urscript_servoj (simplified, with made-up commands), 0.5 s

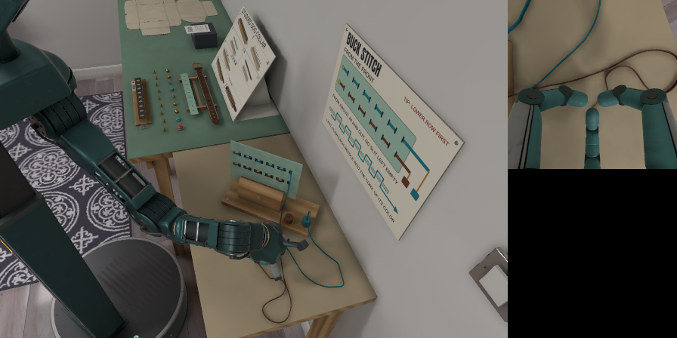R joints 86 48 75 46 -97 115, 211 -566 34, 13 -19 -97, -98 12 -15, 16, tips 0 -16 136, 14 8 136, -14 8 136. Torso joints 504. Base. Camera -194 -753 889, 56 37 -74, 59 -81 4
servoj([1.5071, 0.8358, 1.3084, 0.8001, -1.6992, 2.0047])
rq_move(228)
set_thumb([0.000, -0.016, 0.136])
set_index([0.014, 0.008, 0.136])
set_middle([-0.014, 0.008, 0.136])
set_torso([0.504])
set_base([0.000, 0.000, 0.0000])

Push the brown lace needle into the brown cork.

servoj([1.4936, 0.8871, 1.2426, 0.6550, -1.7686, 2.2111])
rq_move(227)
set_index([0.014, 0.008, 0.137])
set_middle([-0.014, 0.009, 0.136])
set_base([0.000, 0.000, 0.0001])
